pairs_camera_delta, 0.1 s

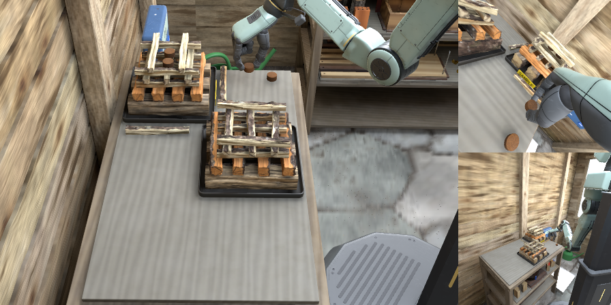R 56 -255 1632, -1 72 69, -97 15 -17, 11, tips 19 34 148, 21 78 150, 8 52 80, -13 49 72. Base. Camera 1015, 1 -73 -69

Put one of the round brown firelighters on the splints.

position x=-1 y=+6 z=-52 rotation rx=-0.5 ry=+1.0 rz=+1.0 grip=-11 thumb thumb_x=+1 thumb_y=+12 thumb_z=-3 index index_x=+2 index_y=-12 index_z=-3 middle middle_x=+0 middle_y=+0 middle_z=-3 ring ring_x=+0 ring_y=+1 ring_z=-3
